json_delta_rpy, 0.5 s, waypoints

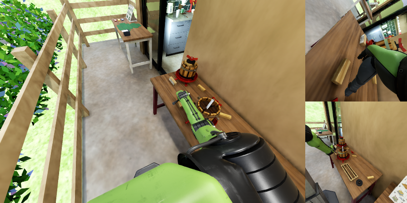R 550 -495 75, -7 -42 -90, 98 -19 1, 71, tips 15 -12 123, 15 105 124, 6 43 74, -10 40 66. Base. Head -23 53. Camera 118 -29 806, 56 -24 -80, -39 -92 0

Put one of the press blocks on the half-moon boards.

{"arm": {"position": {"x": 4.8, "y": 1.5, "z": -51.1}, "rotation": {"roll": 1.2, "pitch": 0.1, "yaw": 2.3}, "thumb": {"thumb_x": 0.0, "thumb_y": -0.2, "thumb_z": 0.0}, "index": {"index_x": 0.0, "index_y": 1.5, "index_z": -0.2}, "ring": {"ring_x": 0.0, "ring_y": -0.3, "ring_z": -0.6}}, "base": {"forward": -0.1, "left": 0.0, "turn_left": 0.0}, "head": {"pan": 0.1, "tilt": 0.0}}
